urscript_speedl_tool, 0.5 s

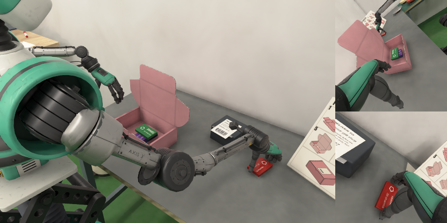R 358 708 691, 3 100 0, 80 -2 60, 93, tips 15 -10 124, 21 98 125, 4 99 125, -13 98 122, -28 101 104. L -270 592 972, 0 100 -1, -92 1 38, 96, tips 15 11 123, 21 -104 125, 4 -105 125, -13 -105 121, -28 -103 103. Base. Camera 1510, 0 56 83, 100 0 0

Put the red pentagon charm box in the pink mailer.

speedl(in_tool([0.002, 0.000, 0.010, 0.00, 0.00, 0.00]), a=5) # right
rq_move(75) # right
set_thumb([0.001, 0.023, 0.002]) # right
set_index([0.000, -0.010, 0.002]) # right
set_middle([0.002, -0.008, 0.000]) # right
set_ring([0.000, -0.013, -0.001]) # right
set_little([0.000, -0.015, 0.006]) # right
speedl(in_tool([0.000, 0.000, 0.000, 0.00, 0.00, 0.00]), a=5) # left
rq_move(0) # left
set_thumb([0.000, 0.000, 0.000]) # left
set_index([0.000, 0.000, 0.000]) # left
set_middle([0.000, 0.000, 0.000]) # left
set_ring([0.000, 0.000, 0.000]) # left
set_little([0.000, 0.000, 0.000]) # left
set_base([0.000, 0.000, 0.000])
